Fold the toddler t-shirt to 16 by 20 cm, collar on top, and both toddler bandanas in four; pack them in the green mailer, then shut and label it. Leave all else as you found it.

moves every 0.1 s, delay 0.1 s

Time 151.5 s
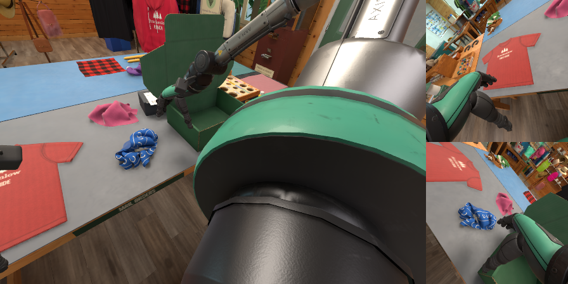C541 R480581369500600500411499545096t515488623i521606624m504606625r487607622l472604602e555479322 L420582275500600500589500455096t515512623i521394624m504394625r487393622l472396602e458595209 E436539

hold
E509501
E531502
E564504
E599506
E628507
E646508
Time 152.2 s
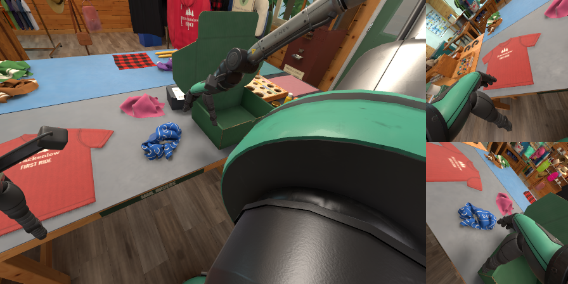C544 R517580370500600501425499566096t515488623i521606624m504606625r487607622l472604602e577479306 L435581295500600500575500434096t515512623i521394624m504394625r487393622l472396602e454594221 E451540

E652509
E644508
E623507
E590505
E553503
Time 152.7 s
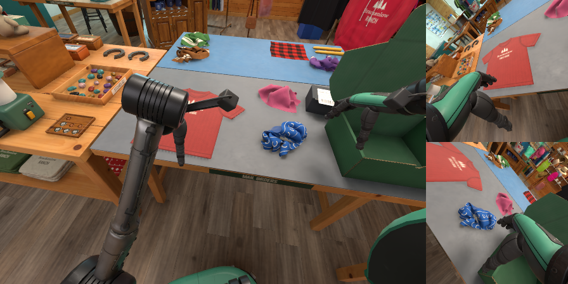C549 R611579322500600501492499600096t515488623i521606624m504606625r487607622l472604602e610477234 L500579325500600500508500400096t515512623i521394624m504394625r487393622l472396602e462593258 E495543

hold
hold
hold
hold
hold
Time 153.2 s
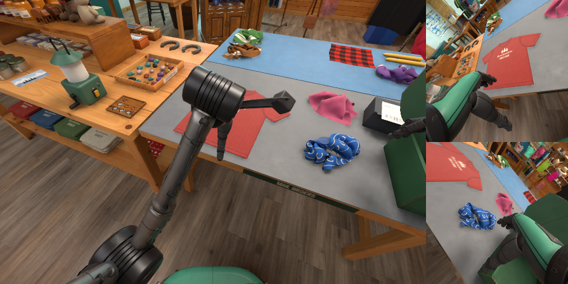C549 R619579312500600501500499600096t515488623i521606624m504606625r487607622l472604602e610477224 L508579325500600500500500400096t515512623i521394624m504394625r487393622l472396602e465593261 E500543

hold
B501501499
B505505493
B512513484
B521521474
B529529465
B535535456
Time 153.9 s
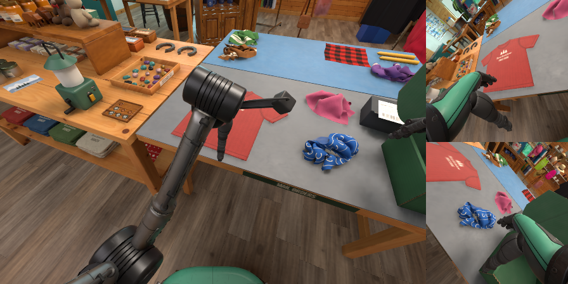C549 R618579313500600501500499600096t515488623i521606624m504606625r487607622l472604602e607477225 L508579325500600500500500400096t515512623i521394624m504394625r487393622l472396602e463593264 E500543

B540540449
B544543445
B546545443
B546544443
B544543445
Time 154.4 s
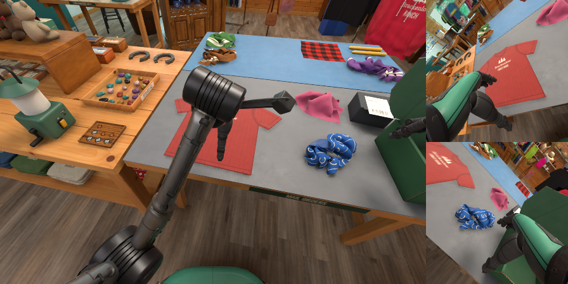C549 R619579312500600501500499600096t515488623i521606624m504606625r487607622l472604602e608477225 L508579325500600500500500400096t515512623i521394624m504394625r487393622l472396602e464593264 E500543

B541540449
B536536455
B529529463
B521522473
R502500498 L502499498 B513513483
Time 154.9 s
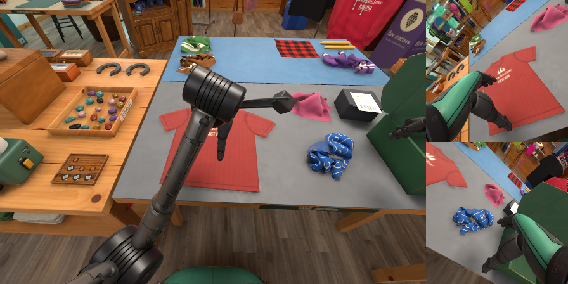C549 R619579312500600500500500600096t515488623i521606624m504606625r487607622l472604602e611477224 L508579325500600500500500400096t515512623i521394624m504394625r487393622l472396602e466593260 E500543

hold
hold
hold
hold
hold
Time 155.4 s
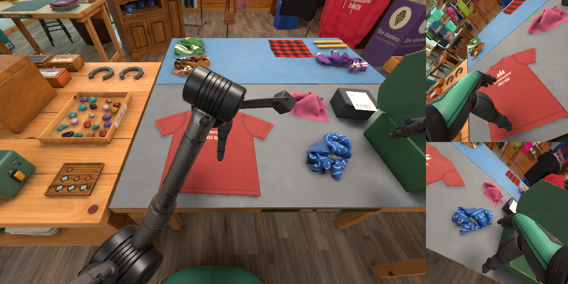C549 R618579312500600501500499600096t515488623i521606624m504606625r487607622l472604602e609477225 L508579325500600500500500400096t515512623i521394624m504394625r487393622l472396602e464593262 E500543

hold
hold
hold
hold
hold
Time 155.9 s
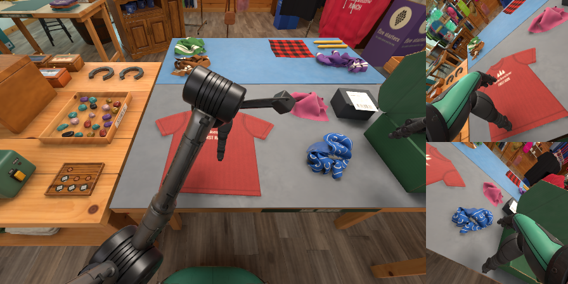C549 R618579312500600501500499600096t515488623i521606624m504606625r487607622l472604602e610477224 L508579325500600500500500400096t515512623i521394624m504394625r487393622l472396602e465593261 E500543

hold
hold
L501498501502501500500e495500503
L502496503505502501500e489499507
L503494504508503501500e481498511
L504493505510504501500e474496515
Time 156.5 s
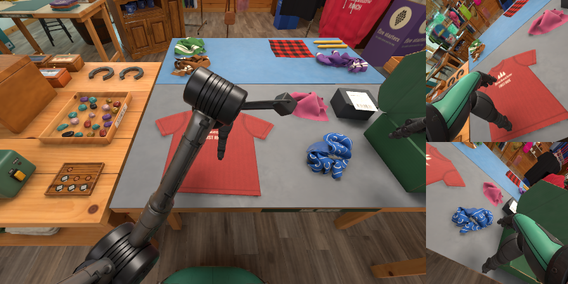C549 R619579312500600501500499600096t515488623i521606624m504606625r487607622l472604602e610477224 L509578326499600508497508400096t515512623i521394624m504394625r487393622l472396602e461592264 E500543

L504494505511506501500e467494518
L504496504512508502500e461491520
L503500502511509502500e455487521
L500506500509509502500e450482520
L496512499507509502500e446476519
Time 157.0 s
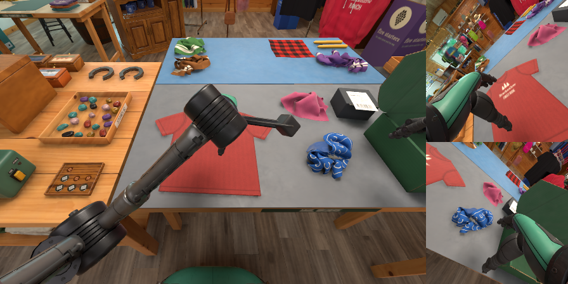C549 R619579312500600501500499600096t515488623i521606624m504606625r487607622l472604602e610477224 L510577328497597525484524404096t515512623i521394624m504394625r487393622l472396602e441587274 E500543

L489518497504508502500e443471516
L482523495500506502500e442467512
L474527494497504501500e443463506
L467529493494502501500e445461500
L461529491491499500500e449461494
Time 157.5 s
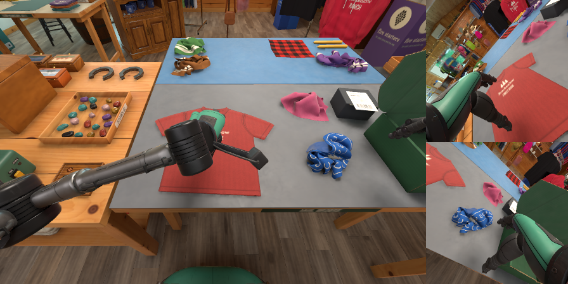C549 R619579312500600501500499600096t515488623i521606624m504606625r487607622l472604602e610477224 L498591325496597524474522406096t515512623i521394624m504394625r487393622l472396602e413570278 E500543

L457527490490495500500e454462490
L457524489489493499500e460464486
L459521488489491498500e465467484
L463516489490491497500e471472483
L468513489491491497500e477477484
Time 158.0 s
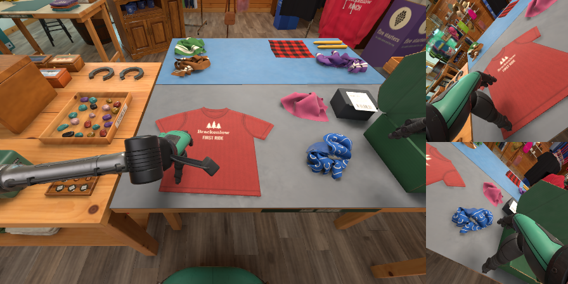C549 R619579312500600501500499600096t515488623i521606624m504606625r487607622l472604602e610477225 L479602320497600508486508401096t515512623i521394624m504394625r487393622l472396602e393553272 E500543

L474509491493492497500e483483485
L482505493495494498500e489488489
L490503496497497499500e494493494
hold
hold
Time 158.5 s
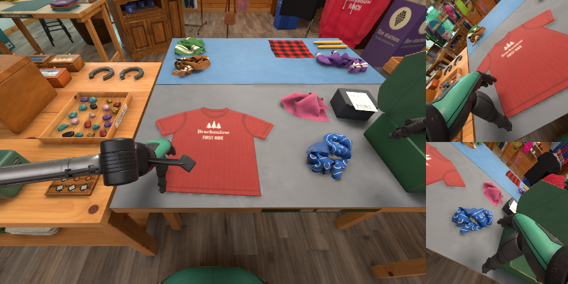C549 R619579312500600501500499600096t515488623i521606624m504606625r487607622l472604602e610477225 L471604317500600500495500400096t515512623i521394624m504394625r487393622l472396602e388547267 E500543

hold
hold
R499500501501500501500
R497501503503501502500
R495503507506502504500
R492505511510502506500
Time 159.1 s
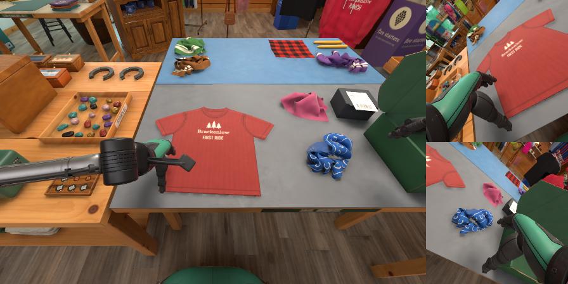C549 R617579314498600505502495600096t515488623i521606624m504606625r487607622l472604602e612479224 L471604317500600500495500400096t515512623i521394624m504394625r487393622l472396602e388547267 E500543

R489506515513503507500
R486507519515505509500
R483508521516507510500e522533495
R480510523516509510500e524541496
R477512524515511510500e524546500
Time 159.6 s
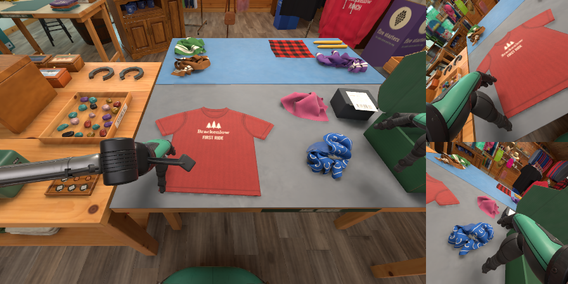C549 R611582323485595527511474596096t515488623i521606624m504606625r487607622l472604602e622494220 L471604317500600500495500400096t515512623i521394624m504394625r487393622l472396602e388548267 E500543

R473514523513512510500e523552504
R467516522510512509500e520556510
R459519519506511508500e516559516
R452522516501510506500e511557525
R444522511496507505500e505552532
